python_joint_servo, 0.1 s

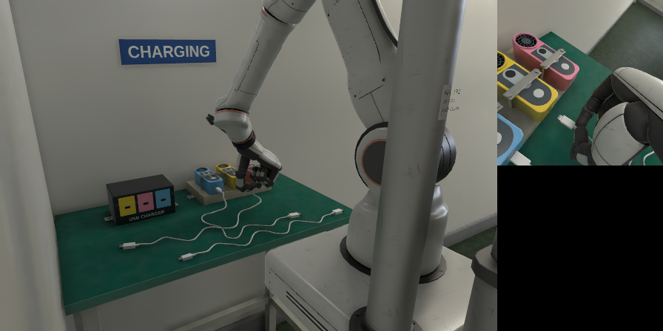R joints -10 23 120 -65 47 126, 589 -21 45, 18 13 -98, 14 -98 -10, 0, tips 22 57 155, 26 75 157, 10 64 88, -14 62 79, -32 59 72. Torso joints 472. Base. Camera -277 476 460, 82 -47 -31, -50 -87 -1
arm.servo_j([-0.167, 0.393, 2.103, -1.140, 0.829, 2.194])
arm.gripper.move(0.000)
arm.move_thumb(0.022, 0.057, 0.155)
arm.move_index(0.026, 0.075, 0.157)
arm.move_middle(0.010, 0.064, 0.088)
arm.move_ring(-0.014, 0.062, 0.079)
arm.move_little(-0.032, 0.059, 0.072)
torso.move(0.472)
base.move(0.000, 0.000, 0.000)

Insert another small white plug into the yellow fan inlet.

arm.servo_j([-0.162, 0.395, 2.097, -1.124, 0.824, 2.181])
arm.move_thumb(0.025, 0.065, 0.151)
arm.move_index(0.028, 0.067, 0.153)
arm.move_ring(-0.015, 0.061, 0.079)
arm.move_little(-0.031, 0.059, 0.072)
